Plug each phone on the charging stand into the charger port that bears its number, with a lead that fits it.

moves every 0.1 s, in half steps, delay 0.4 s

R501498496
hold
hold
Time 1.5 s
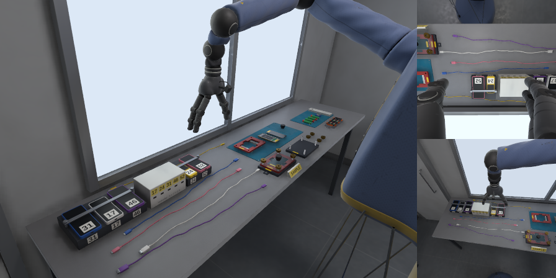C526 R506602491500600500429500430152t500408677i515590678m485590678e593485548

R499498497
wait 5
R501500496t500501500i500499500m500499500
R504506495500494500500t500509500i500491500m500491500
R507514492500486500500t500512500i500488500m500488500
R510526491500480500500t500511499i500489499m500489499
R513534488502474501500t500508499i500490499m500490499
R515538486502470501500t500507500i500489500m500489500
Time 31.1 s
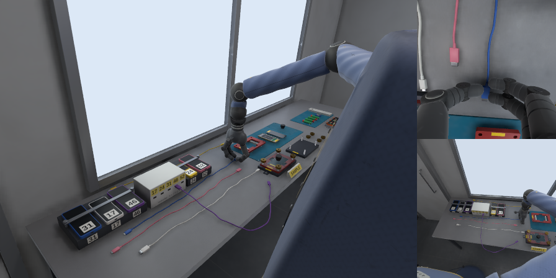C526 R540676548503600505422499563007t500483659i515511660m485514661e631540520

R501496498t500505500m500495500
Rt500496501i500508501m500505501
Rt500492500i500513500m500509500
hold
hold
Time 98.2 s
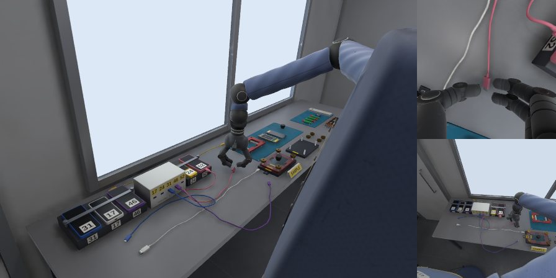C526 R537673525501600505404500527020t500478658i515520660m485521660e632538520

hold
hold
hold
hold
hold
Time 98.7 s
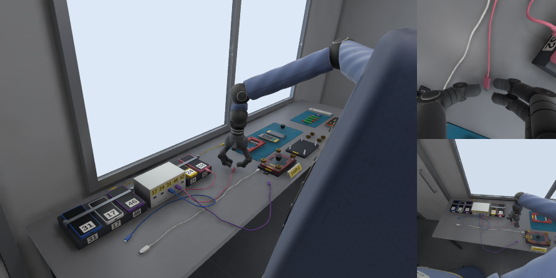C526 R537673525501600505404500527020t500478658i515520660m485521660e632538520

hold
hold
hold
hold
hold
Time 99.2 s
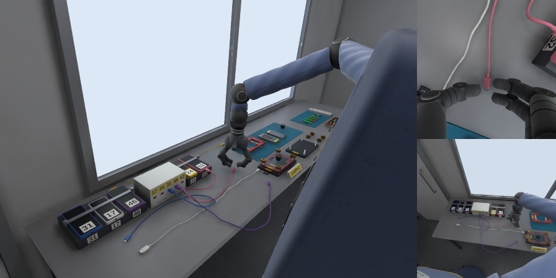C526 R537673525501600505404500527020t500478658i515520660m485521660e632538520

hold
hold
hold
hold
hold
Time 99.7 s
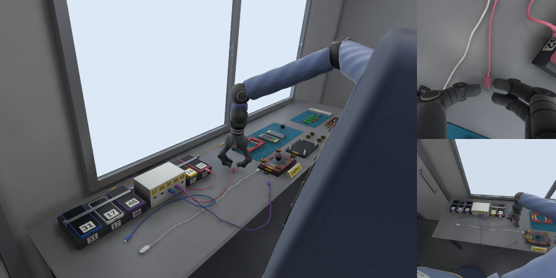C526 R537673525501600505404500527020t500478658i515520660m485521660e632538520

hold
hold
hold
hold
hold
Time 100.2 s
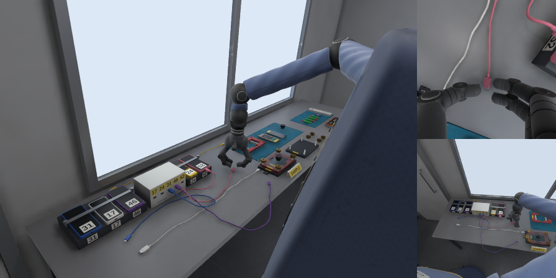C526 R537673525501600505404500527020t500478658i515520660m485521660e632538520

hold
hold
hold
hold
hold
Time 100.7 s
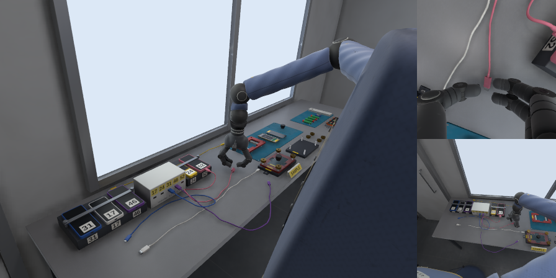C526 R537673525501600505404500527020t500478658i515520660m485521660e632538520

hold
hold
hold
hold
R501498496502500505500
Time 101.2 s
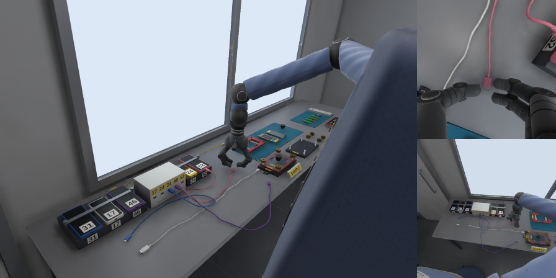C526 R537673525501600505404500527020t500478658i515520660m485521660e632538520

R500500494503502510500
R501500492503502510500
R499498491502502511500
R499498491504502512500
R498500493504502512500
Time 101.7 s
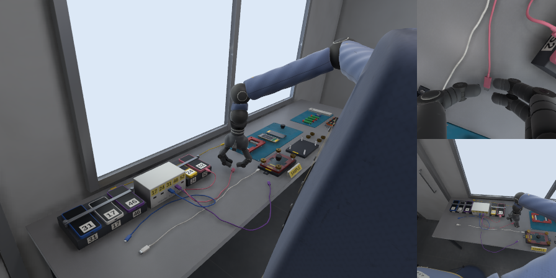C526 R537673524499600506404497527020t500478658i515520660m485521660e635538520

R499500491502504511500
R499500491502504511500
R498500493505502510500
R500498494504502508500
hold
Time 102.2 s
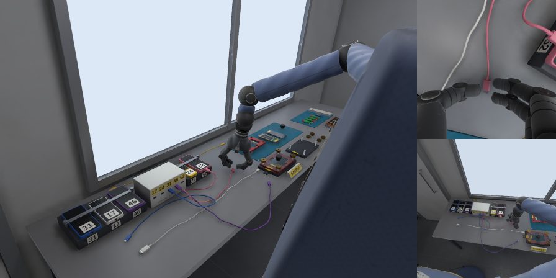C526 R536674523488599509405486529020t500478658i515520660m485521660e644541518

R501496498501500503500
R501498498
hold
R499498497
R499510497
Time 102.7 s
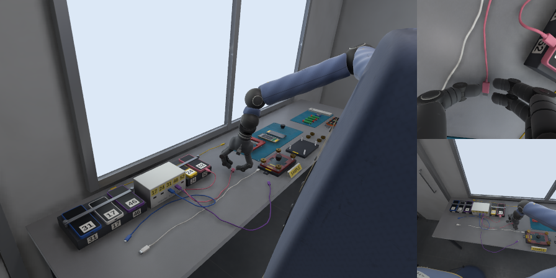C526 R536674522482598511407479531020t500478658i515520660m485521660e648542516

R497522497499500502500
R499524497
R499518497e492504504
R499508496
hold
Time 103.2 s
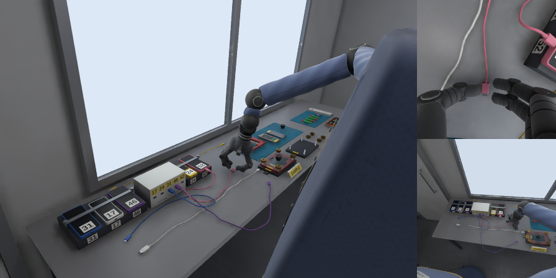C526 R536676522481598512407479530020t500478658i515520660m485521660e648543517

Rt500499501
hold
hold
R499502497
R497502497t500499501
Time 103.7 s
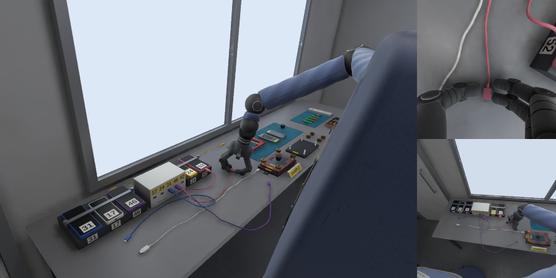C526 R536680522481598511407479530019t500479658i515520660m485521660e646543517

Rt500499502
R499502497t500499502
hold
hold
Rt500505500i500495500m500495500
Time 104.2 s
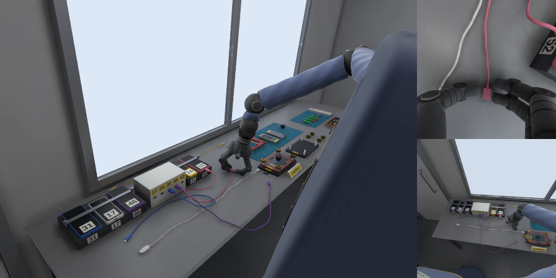C526 R535680522482598511407479530020t500478658i515520660m485521660e646543517

hold
hold
Rt500503500i500495500m500495500
Rt500503500i500495500m500495500
Rt500498500m500501500
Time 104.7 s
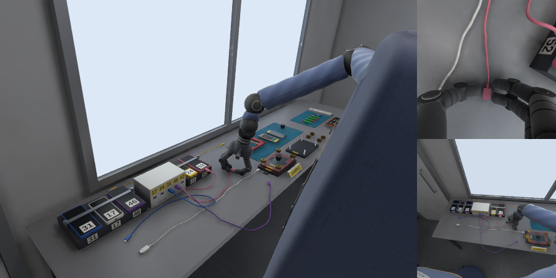C526 R535680522482598511407479530014t500481658i515517660m485518660e646543517

Ri500495500
Ri500495500
Ri500495500m500501500
Rt500499501i500495500
Ri500495500
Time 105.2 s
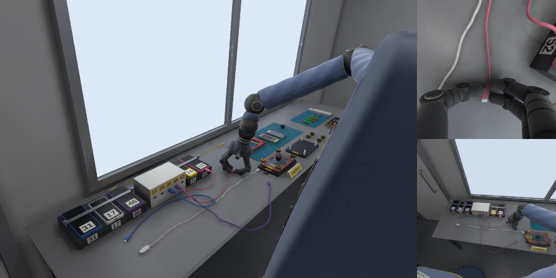C526 R535680522481598511407479530008t500483658i515511660m485516660e646544517

Rt500501501i500500499m500499500
Rt500503500i500498498m500497499
Rt500504499
hold
Rt500504499m500496498
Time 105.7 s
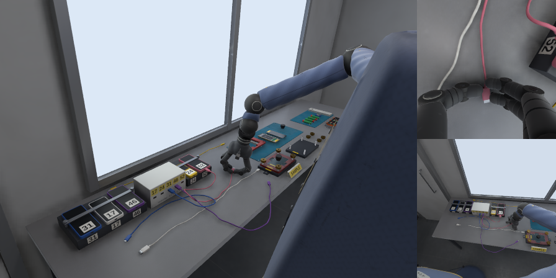C526 R535680522481598511407479530007t500482658i515506661m485517660e646544517

R499498497i500496498
R499492497
R499484497t500504498
R501476496m500496499
R501472496t500505498
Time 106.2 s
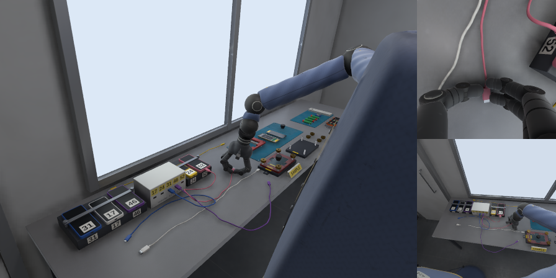C526 R535680522481598511407479530006t500483658i515507660m485516660e646544517

R501470498
R499476497i500495498
hold
Rm500496498
Ri500494497
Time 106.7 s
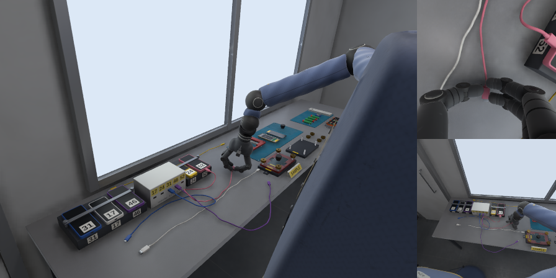C526 R535675522481597511407478530005t500483659i515508661m485515660e648542516

R501496498
hold
Rt500506497
R501496498
hold
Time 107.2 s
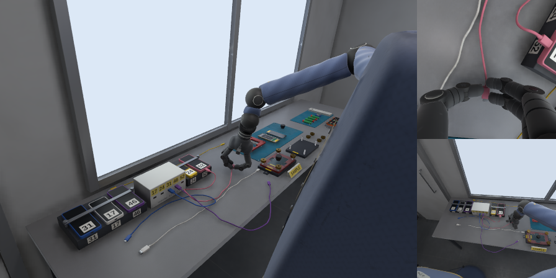C526 R535674522481597511407478530005t500483659i515507661m485514660e649542516

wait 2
R498478495501498498500
R494458492501496498500
R492434487500494500500e505478498
R487416483499490497500e505468498
R479412476499484496500e487468502
R470422464500480494500e476470507
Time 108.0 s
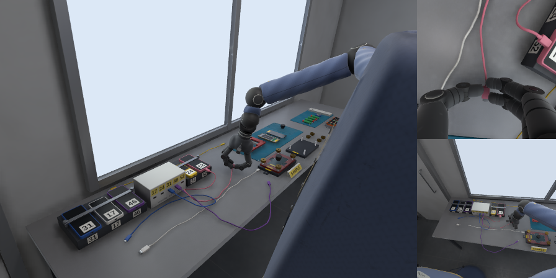C526 R535670522481598511407479529005t500483659i515507661m485514660e649541516

R462442457500474494500e456472510
R457468449501468492500e442474514
R453486445501466492500
R453492445501466492500
R454498444501466492500
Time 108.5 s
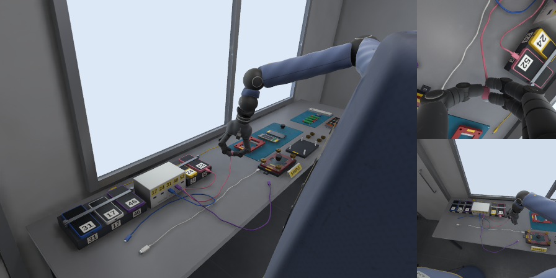C526 R529650515482598509403481516005t500483659i515507661m485514660e644531517

R452498443503466492500e422486511
R452496443502466494500e423484507
R454496444502466494500e427486504
R456496444502466494500
R453496445504466495500
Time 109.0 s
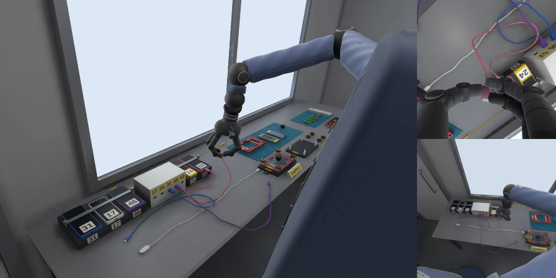C526 R517648501488599505402489483005t500483659i515507661m485514660e623527521

R453498445504466495500
R454500444504466495500e415490494
R457510447506468496500
R460524452506472496500
R470550460503476497500
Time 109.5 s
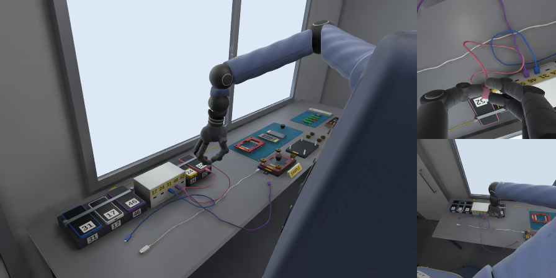C526 R504648486492600505413495452005t500483659i515507661m485514660e600523521

R476568471503482499500e448540497
R480572484503488499500e458542498
R478560496502492501500e469540498
R477538505
R479516512502498501500
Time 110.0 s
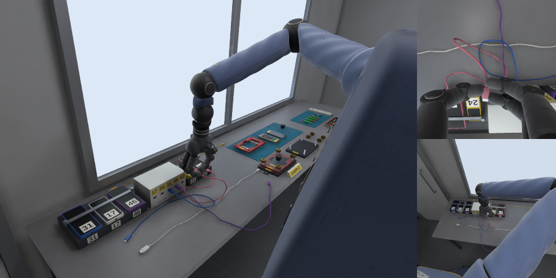C526 R493656474495600507429501430005t500483659i515507661m485514660e579527519

R487502508
hold
hold
hold
R495498502498500499500
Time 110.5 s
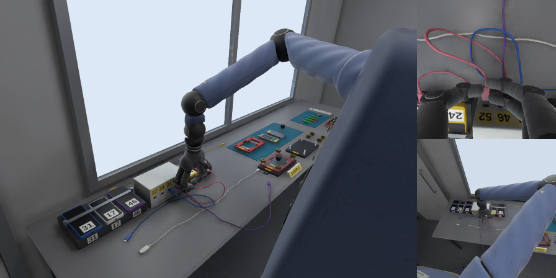C526 R487669475495600508433503426005t500483659i515507661m485514660e572532518

R490498505497502497500
R490498505
R490500503
R494502504
R495502502
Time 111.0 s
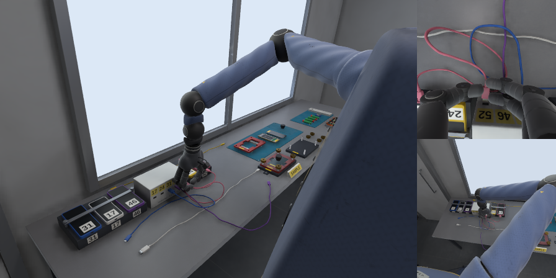C526 R487669476495600507433502426005t500483659i515507661m485514660e572532518

R497500501500500500500
hold
hold
R496498501t500510494i500491495m500493497
R494496504t500517490i500486491m500487494
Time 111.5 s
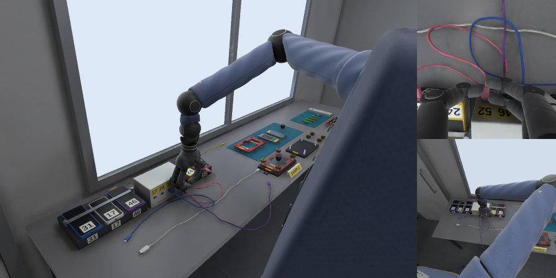C526 R485669477496600506432502426005t500483659i515507661m485514660e571533517

R492496504t500521486i500482488m500484491
R492496506m500483491
R490498505t500521486
R489498507i500483489
hold
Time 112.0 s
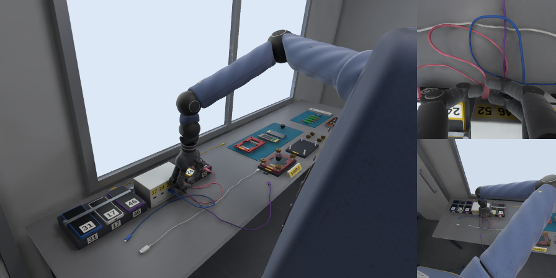C526 R484669478497600506432502426004t500484659i515506661m485515660e570533517

Rm500482490
Ri500482488
hold
hold
R489498507503500499500
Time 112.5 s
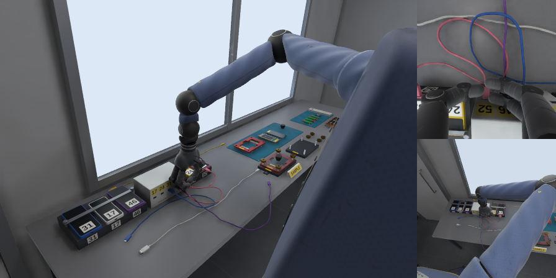C526 R484669478497600506432502426003t500484659i515506661m485515661e570533517

R487496506503500497500
R487496508503500497500
R487498506503500497500
R487498508505502498500
R487498508505502498500
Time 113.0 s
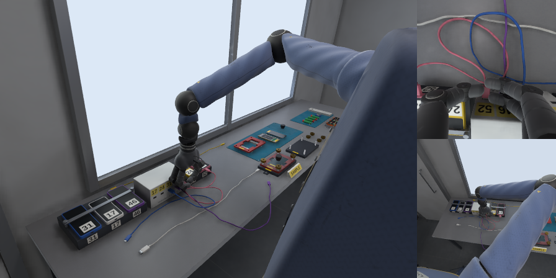C526 R483669478498600507432504426003t500484660i515505661m485515661e568533517

hold
Rt500522485m500482490
hold
hold
R492498504t500520487i500485490m500484491
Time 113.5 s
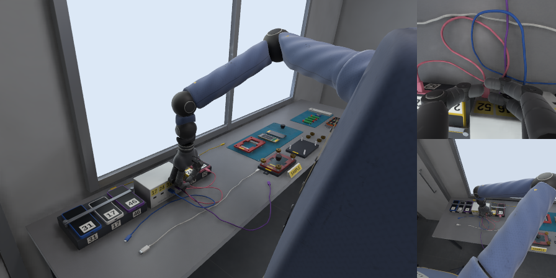C526 R483669479499599510433507426003t500484660i515505661m485514661e565532516

R496498501t500510493i500497495m500492495e496496499
R499500497499502502500t500498498i500510498m500502498e511498504
R502500494497502508500t500494500i500514499m500506500e527506507
R506498494498502512500t500494500i500514499m500507500
R510496491498500512500t500495500i500508501m500508501
R510496491498498512500t500499499
R507498487498498512500m500501500
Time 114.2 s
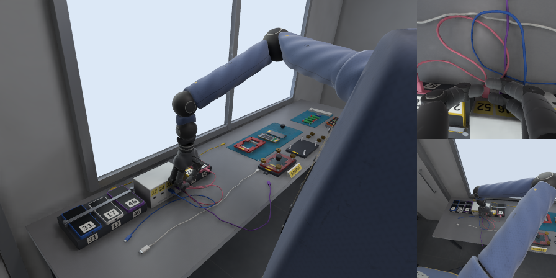C526 R483669479497599510433505426007t500483659i515510659m485514659e568532517

R503496486i500499500m500499500
R496494482m500498500
R491496490
R489498500
R491498507
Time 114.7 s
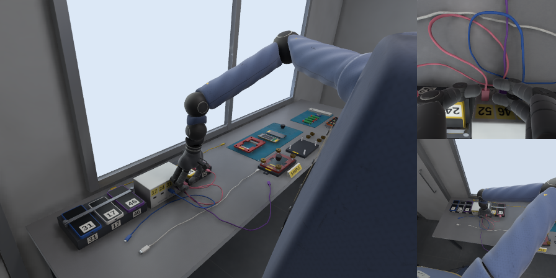C526 R485669476486599508434496425020t500478658i515521660m485522660e578534519

R488496511499500502500
R483496511t500500501
R480498514
R478498514t500499502
R481496512
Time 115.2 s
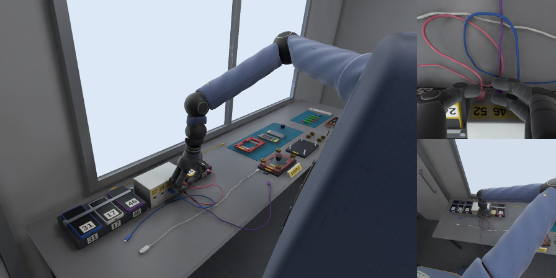C526 R484669475486599507434496425019t500479658i515520660m485520660e577535519

R488496509
R497496503t500498503
R506494496500498500500e508490501
R512488489499498497500e504488501
R517476487497498490500
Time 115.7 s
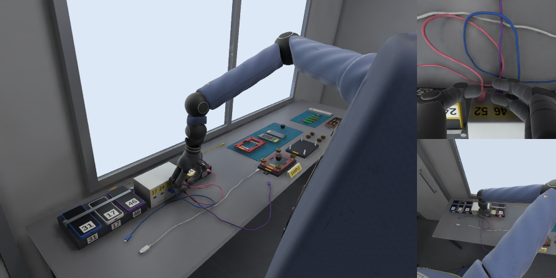C526 R484669476486599507433496426018t500479657i515520660m485520660e577535519

R519464488494498487500t500500499
R517468487494500487500t500501499
R510472491497500490500
R504486495
R501496498499500497500
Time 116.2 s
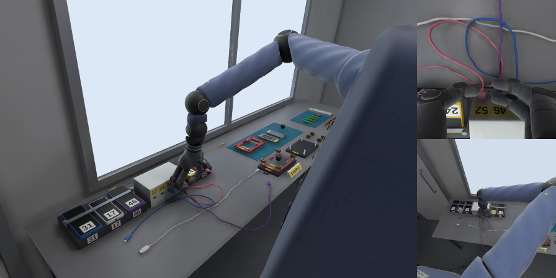C526 R486666474490599505434497425020t500478660i515520660m485520660e577531519

R501498498
hold
hold
hold
hold
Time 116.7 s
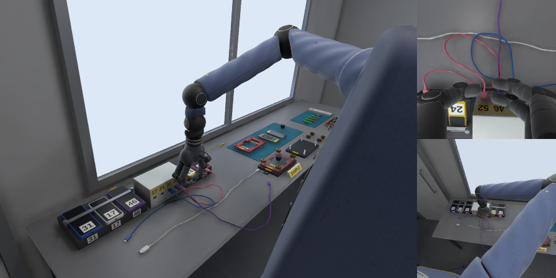C526 R488662473495600503433499425019t500478659i515520660m485520660e576529518

R499500497
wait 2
R501496496
hold
R497492490t500499499i500502500m500501500
R488482481
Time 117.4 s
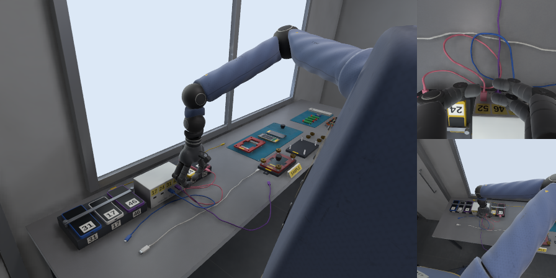C526 R488662473496600503433499425019t500478659i515520660m485520660e575529518

R477478464502500501500t500499500
R465480443m500501500
R456486427503500499500e423496477
R448492418504500499500e406492467
R445496415
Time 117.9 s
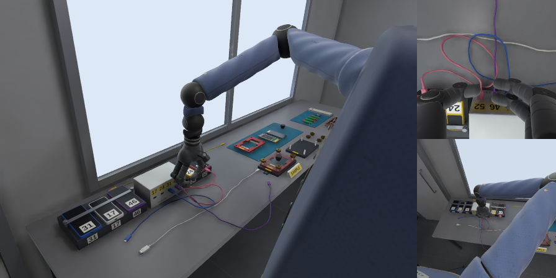C526 R485659469495600503433499425021t500478658i515522660m485521660e572528517

R447498416504500501500
R449496416
R447498416502500501500e412506454
R445498415504500501500e409502447
R446498413504500501500e412504443
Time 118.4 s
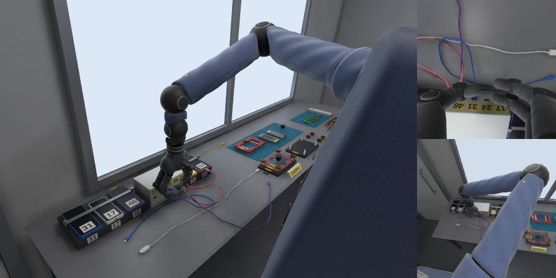C526 R471658448495600506433502425022t500477659i515522660m485521660e547527508

R447498416e419508442
R449498416502500501500
R453508424504500501500
R461524437
R469542455502500501500
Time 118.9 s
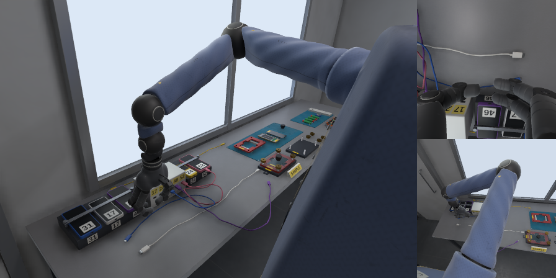C526 R456658425495599509433504426022t500477659i515522660m485521660e521528492

R474556472e468542472
R479554488e481538483
R484538503
R490520505
hold
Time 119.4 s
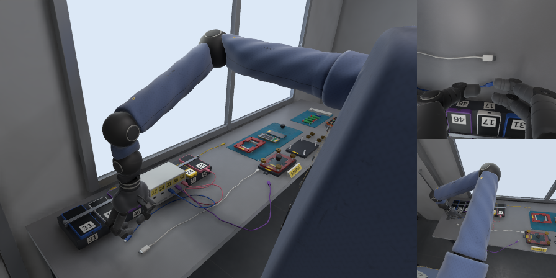C526 R446667410495599511433505426022t500477659i515522660m485521660e506536479

hold
hold
hold
R500506513
R500516530
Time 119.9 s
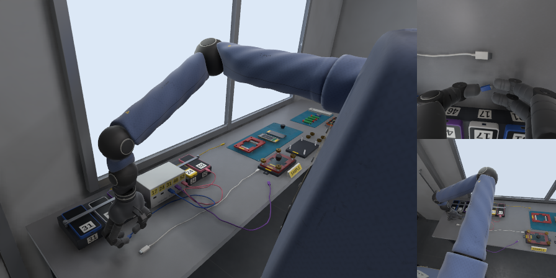C526 R443673411495599511433505426022t500477659i515522660m485521660e504540478

R500522536
R499522534501500503500
R502520518
R506518500
R516510484
